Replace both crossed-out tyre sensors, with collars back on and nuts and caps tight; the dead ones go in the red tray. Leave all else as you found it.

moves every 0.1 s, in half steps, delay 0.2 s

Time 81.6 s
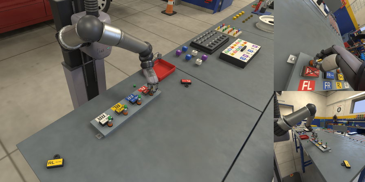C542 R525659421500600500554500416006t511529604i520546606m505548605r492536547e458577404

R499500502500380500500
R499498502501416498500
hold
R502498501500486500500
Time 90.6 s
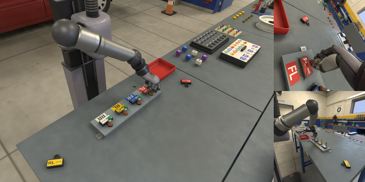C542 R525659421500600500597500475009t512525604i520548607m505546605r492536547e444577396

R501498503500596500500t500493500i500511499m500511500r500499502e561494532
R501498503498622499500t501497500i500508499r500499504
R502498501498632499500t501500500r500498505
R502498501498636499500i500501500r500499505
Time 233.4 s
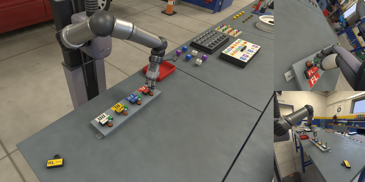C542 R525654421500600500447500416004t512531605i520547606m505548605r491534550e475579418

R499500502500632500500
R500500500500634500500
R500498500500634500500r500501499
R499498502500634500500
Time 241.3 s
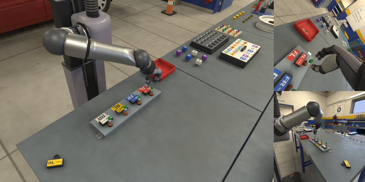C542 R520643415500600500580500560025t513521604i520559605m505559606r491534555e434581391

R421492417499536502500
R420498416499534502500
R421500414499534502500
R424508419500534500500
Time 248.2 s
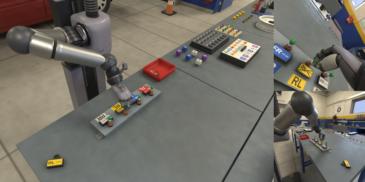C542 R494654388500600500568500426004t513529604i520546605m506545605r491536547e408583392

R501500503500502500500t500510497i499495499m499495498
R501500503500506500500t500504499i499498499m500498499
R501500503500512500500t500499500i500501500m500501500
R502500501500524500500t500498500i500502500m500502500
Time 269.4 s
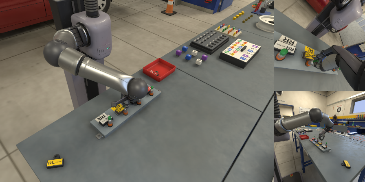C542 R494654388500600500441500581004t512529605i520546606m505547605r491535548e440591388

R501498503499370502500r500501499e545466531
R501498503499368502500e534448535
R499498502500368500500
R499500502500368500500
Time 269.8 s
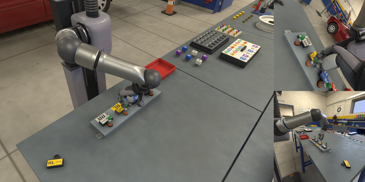C542 R494653388500600500403500525004t512529605i520546606m505547605r491535547e449587393

R499500502500368500500
R499500502500370500500
R501498503500370500500
R501498503500370500500
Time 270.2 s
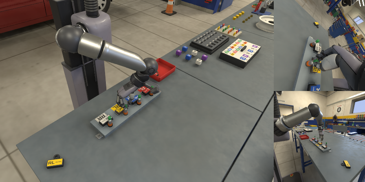C542 R494653388500600500415500448004t512529605i520546606m505547605r491536547e446580395

R501500503500370500500
R501500503500370500500
R501500503500368500500
R501500503500368500500
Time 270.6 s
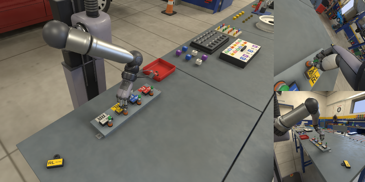C542 R494653388500600500487500401004t512529605i520545606m505548605r491536547e433578393

R501498503500370500500
R501498503500378500500
R501496503498414499500
R501494503498454499500
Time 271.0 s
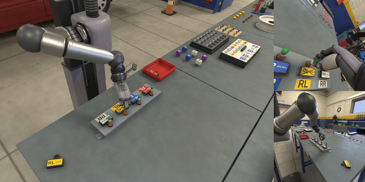C542 R494653388499600501552501415004t512529605i520545606m505548605r491536547e412583391

R503492502
R503492502
hold
hold
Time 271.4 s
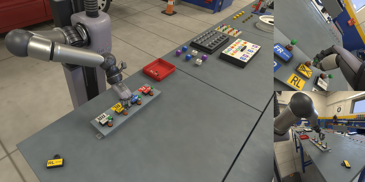C542 R494652388500600500569500427004t512529605i520545606m505548605r491536547e407585391

Rt503511496
hold
hold
R501480498
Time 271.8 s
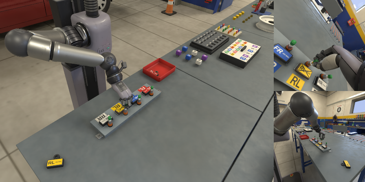C542 R494652388500600500568500427004t512530604i520545606m505548605r491536547e407585391

R502464489500506500500
R506458463500538500500
R512468433500574500500
R516488409500600500500e585470500
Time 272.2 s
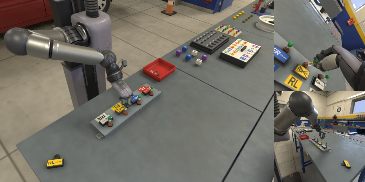C542 R494647384500600500559500419004t512530604i520546606m505548605r491536547e407583392

R518512403499608502500
R514540420499610502500
R508562445497612501500
R505572472497608501500
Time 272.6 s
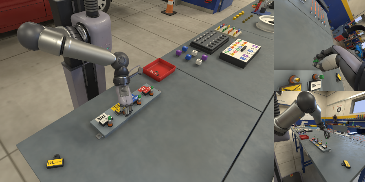C542 R497650368499600501498501400004t512530604i520546606m505548605r491536547e424579392

R502574489497598501500
R501570498497566501500
R501566503498534499500i498492497
R499550504
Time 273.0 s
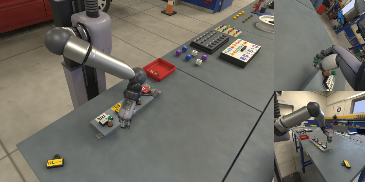C542 R497662365499600500450500414004t512530604i520546606m505548605r491536547e442584392

R498534503
R501518503
hold
hold
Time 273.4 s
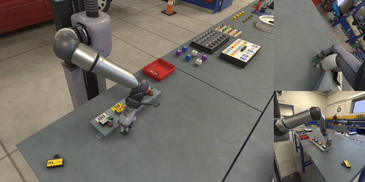C542 R497669366500600500446500416004t512529604i520545606m505547605r491536547e445588391

hold
R501500503500498500500t502508498i499494498m500496499
Rt501503499i500498499m500499499
Rt500499500i500501500m500501500
Rt500498500i500503500m500502500
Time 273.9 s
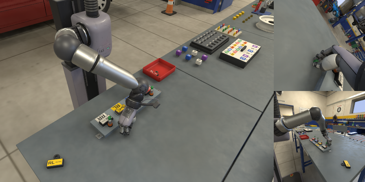C542 R497669366500600500446500416005t512529604i520545606m506548606r491536547e445588391

Rt500497500i500504500m500504500
R499496502t500496500i500505500m500505500
R499478502t501490500i500515500m500510500r500499504
R499458502500508500500i499515499m500508500r500498505
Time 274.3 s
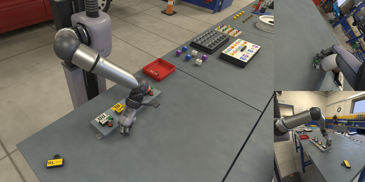C542 R497669366500600500446500416012t512526605i520548606m506551605r491536547e445588391

R501448503500536500500t501496500i499509500r500498505
R501448503500570500500i500501500r500499504
R502454501499598502500r500500503
R503458502499614502500t500501500
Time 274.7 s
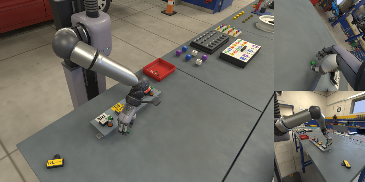C542 R497663366500600500437500423029t513518605i519561605m506559605r492534552e446585392

R499458504499620502500r500500502
R500458507500622500500r500500501e548516518
R498456513500622500500e541508518
R499454519500622500500e525506513
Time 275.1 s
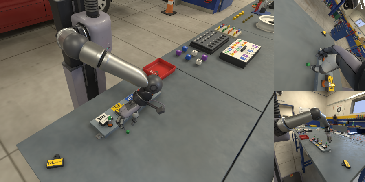C542 R497656366500600500402500480027t513519605i520559606m506559605r492534555e455589395

R497458529500622500500
R496464538500622500500
R492472548500622500500
R490480556500622500500
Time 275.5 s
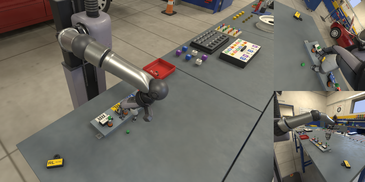C542 R497648370500600500420500559027t513519605i520559606m506559605r492534555e456589395

R489490563500622500500e392482467
R490498564502624501500e367508460
R491504562500624500500e355528461
R492510555501624498500e358520478
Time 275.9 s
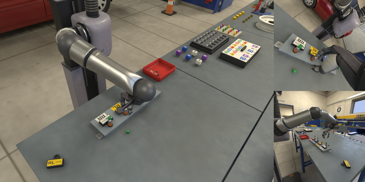C542 R496646378500600499472501596027t513519605i520559606m506559605r492534555e439587390

R494516544499622497500e368510494
R497526532499622497500
R499532519501622498500
R500534510501622498500
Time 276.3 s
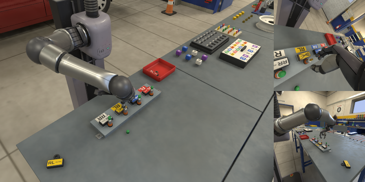C542 R494648386499600499544501590027t513519605i520559606m506559605r492534555e416589388

R501534506501612498500
R503534507501596498500e476452527
R502532504501564498500e500456522
R502528501e508474510
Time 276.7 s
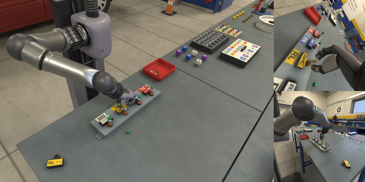C542 R494656388499600500595501533027t513519605i520559606m506559605r492534555e406585392

R500518500
hold
R501502503
hold
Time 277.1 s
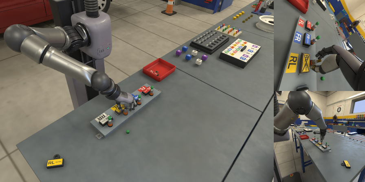C542 R494659388500600500598500519027t513519605i520559606m506559605r492534555e407582393

hold
hold
hold
R502498501
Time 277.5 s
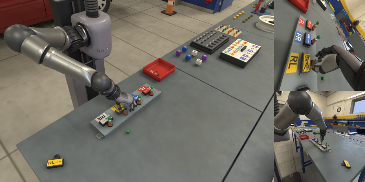C542 R494660388499600500598500519027t513519605i520559606m506559605r492534555e407582393

R503498499
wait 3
Rt500505500i500495500m500495500
Ri500494500
Rt500505500i500494500m500495500
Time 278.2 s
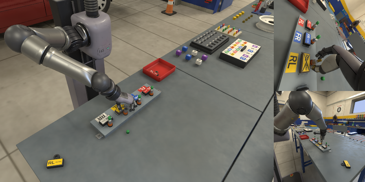C542 R494659388499600500598500519027t513520605i520559606m506559605r492534555e407582393

Rt500505500i500494500m500494500
Rt500505500i500494500m500495500
Rt500503500i500494500m500494500
Rt500499500i500493500m500494500
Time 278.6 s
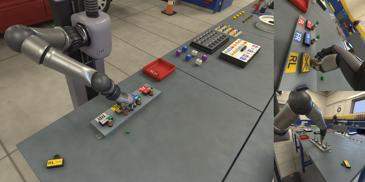C542 R494659388499600500598500519012t513526605i520551606m506551606r492534555e407582393

Ri500498500m500496500
Rt500508498i499497499m500498499
Rt501516496i499496498m499498498r500500498
R501500503500494500500t501517495i499495497m499497497
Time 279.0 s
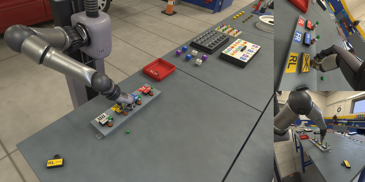C542 R494659388499600500598500519010t513525605i520547606m506548606r492534555e407582393

R501500503500458500500m499495497r500500497
R502500501500416500500i498493498m500492497
R500498500500386500500i498493498r500500498
R500498500501376498500t500514495i498491497m500492496r500500498
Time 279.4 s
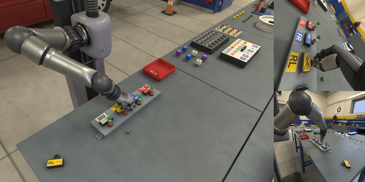C542 R494660388499600500592501540007t513529604i521548605m505549605r492534553e407588390

R502498501501372498500r500500498
R502498501501372498500r500500498
R501498503501372498500r500500498
R501498503500372500500
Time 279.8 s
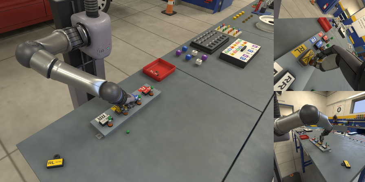C542 R494660387499600500548501588006t514529604i521547606m505549605r492534551e421594386

R501498503500372500500
R501498503500372500500r500501499
R501498503500372500500
R501498503499372502500
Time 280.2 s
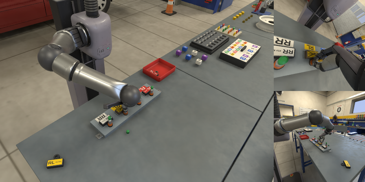C542 R494660388500600500464500593006t513529604i521547606m505549605r492534549e438595387

R501498503499372502500
R501498503499372502500r500501499e542468527
R502498501498372499500e530454528
R499498502498372499500e518442530
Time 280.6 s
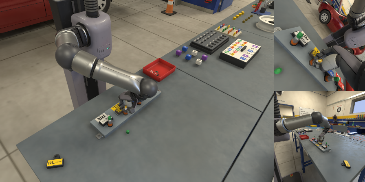C542 R494660388500600501409500542006t513529604i521547606m505549605r492535548e448593390

R499498502498372499500
R499498502499372502500
R499498502500372500500
R501498503500374500500
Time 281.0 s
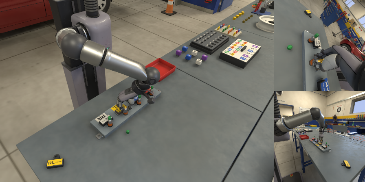C542 R494660388500600500403500475006t513529604i521546606m505549605r492536547e449584394

R501498503500374500500
R501498503500374500500
R501498503500372500500
R501498503500372500500
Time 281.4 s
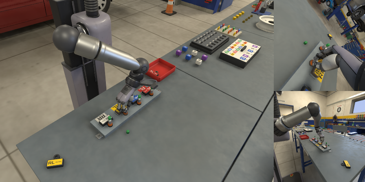C542 R494660388500600500456500410006t513529604i521546605m505549605r492536547e440580394

R501498503500372500500
R501498503500374500500
R501498503500374500500
R501498503498380499500
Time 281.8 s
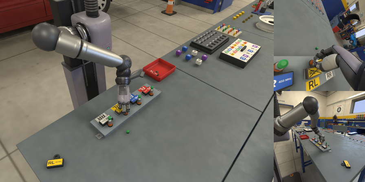C542 R494660388500600501523501403006t513529604i521546605m505549605r492536547e422580391

R501498503498414499500
hold
hold
hold
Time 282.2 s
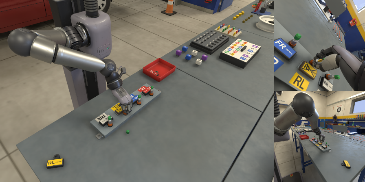C542 R494659388500600500577500436006t513529604i521546605m505549605r492536547e408585391

hold
R500498500500502500500t500511497i498494498m500494498
R502498501500506500500t500504499i499498499m500498499e499506497
R502498501500512500500t500499500i500501500m500501500
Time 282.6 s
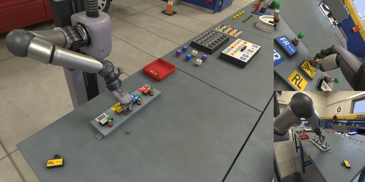C542 R494659388500600500578500437006t513529604i521546605m505549605r492536547e407585391

R501500503500524500500t500498500i500502500m500502500
R499500502500558500500t500497500i500503500m500503500
R501500503500596500500t500496500i500504500m500504500
R502498501499622502500t500494500i500510500m500507500r500499504
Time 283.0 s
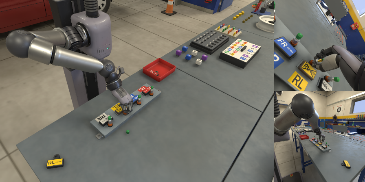C542 R494660388500600500567501426011t513526605i521548606m506551605r492536547e410585391

R503498502497632501500t500496500m500505500
R502498501497634501500i499506500r500499505
R501498503498634499500r500499505
R501498503498634499500e593514513
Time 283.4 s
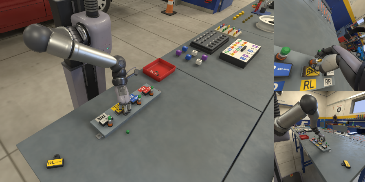C542 R494659388499600500507501400023t513521605i521557606m506557605r492535551e431579392

R501498503498634499500
R501498503499636502500
R501498503500634500500
R501498503500634500500
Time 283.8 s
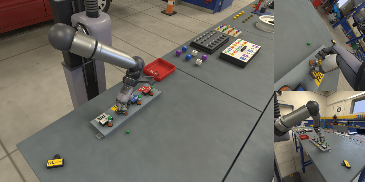C542 R494659388500600500432500427024t513521605i520558606m506557605r492534555e446582394

R501498503500634500500
R501498503500634500500
R501498503500634500500
R499500502500634500500
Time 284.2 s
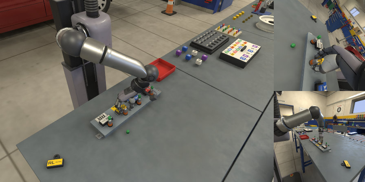C542 R494659388500600500400500500024t513521605i520558606m506557605r492534555e451587394

R499500502500634500500
R499498502500634500500
R501498503500634500500e424514472
R501496503500634500500
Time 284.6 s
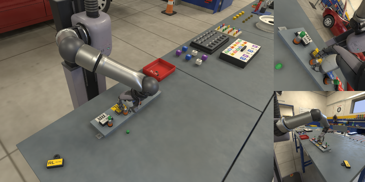C542 R494660388500600500431500573024t513521605i520558606m506557605r492534555e445590390

R499498504502634501500e389522475
R499496502502636501500
R501496503500636500500
R501496503500636500500
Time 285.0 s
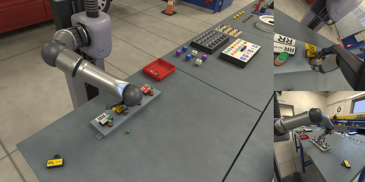C542 R494660388500600499506501600024t513521605i520558606m506557605r492534555e427593386

R501498506500634500500
R502498504501630498500
R504498505501622498500
R502496504501590496500
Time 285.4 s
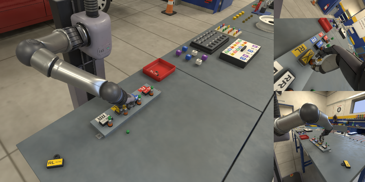C542 R494660387498600499583502556024t513521605i520558606m506557605r492534555e410589389

R501496503501550498500
hold
R501500498500504500500
hold
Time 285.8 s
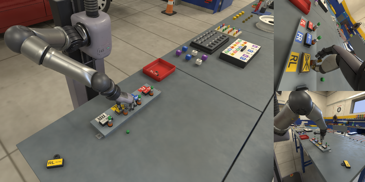C542 R494659388500600500598500520024t513521605i520558606m506557605r492534555e407582393

hold
Rt500504500i500497500m500497500
R501498503500498500500t500506500i500494500m500495500
R501498503500496500500t500506500m500495500
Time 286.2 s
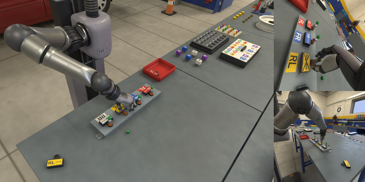C542 R494659388500600500598500519021t513522605i520557606m506556605r492534555e407582393

Rt500506500i500494500m500494500
R501498503500496500500t500505500i500494500m500494500
R502500501500494500500t500506500i500494500m500494500
R502500501500492500500t500501499i500493499m500499499
